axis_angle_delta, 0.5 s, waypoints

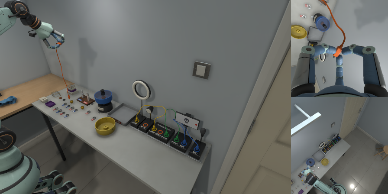R 442 32 565, 64 1 -76, 76 1 64, 15, tips 0 -18 132, 12 7 131, -13 7 132. Base. Camera -73 -952 818, 68 49 -54, 57 -82 -1

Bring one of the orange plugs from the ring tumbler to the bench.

position: -0.1 0.1 0.1; rotation: 0.15 -0.94 0.29 0.2; gripper: 0.1; thumb: 0.0 0.4 -0.2; index: -0.2 -0.3 -0.2; middle: 0.0 -0.4 -0.1
base: -0.4 -6.6 0.0
